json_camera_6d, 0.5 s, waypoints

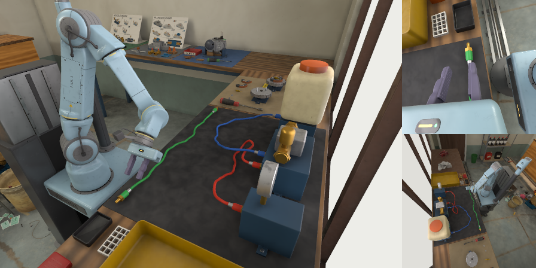R -220 116 706, -33 91 -24, -90 -22 38, 33. Base. Camera 1405, -1 -83 -55
{"arm": {"position": [-0.220, 0.116, 0.706], "rotation": [-0.290, -0.336, -0.896, -0.899, -0.224, 0.375], "gripper": 0.033}, "base": [0.000, 0.000, 0.000]}

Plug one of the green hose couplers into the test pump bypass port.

{"arm": {"position": [-0.240, 0.132, 0.700], "rotation": [-0.324, -0.335, -0.885, -0.871, -0.259, 0.417], "gripper": 0.033}, "base": [0.000, 0.000, 0.000]}
